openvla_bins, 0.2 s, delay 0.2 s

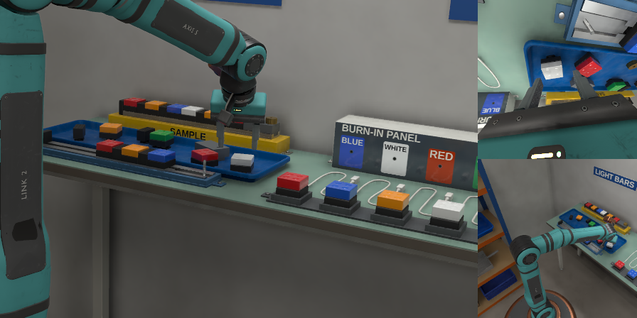R -2 -37 1563, -1 73 68, -100 -7 6, 60. Camera 453, 5 -96 -26

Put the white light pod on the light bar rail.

128 128 128 128 128 128 139
